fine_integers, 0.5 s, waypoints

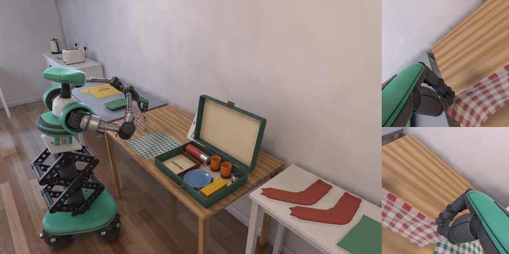R 577 -93 166, 1 0 -100, 100 -1 1, 0, tips 15 36 125, 25 47 125, 8 50 126, -10 43 56, -22 42 51. L 585 138 164, 0 -1 -100, -100 2 0, 0, tips 16 -40 124, 24 -47 125, 6 -48 124, -10 -42 56, -22 -42 51. Base. Camera -277 -1731 973, 56 69 -47, 77 -63 -1
57659,-9340,16605,22340,22050,128,0,1459,3637,12478,2480,4732,12473,785,5038,12567,-982,4293,5586,-2187,4197,5110,58527,13808,16432,21916,-22368,114,0,1585,-3966,12402,2411,-4674,12454,624,-4751,12389,-1024,-4159,5648,-2174,-4159,5119,0,0,0

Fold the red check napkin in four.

64291,-9477,19421,22334,22038,128,0,1851,6788,11081,1875,3415,11821,421,3566,11707,-1067,4292,5586,-2154,4198,5110,65210,13753,19293,21931,-22375,105,0,1860,-6679,11121,1822,-3389,11797,464,-3642,11759,-1007,-4343,5563,-2130,-4136,5160,3,0,-1
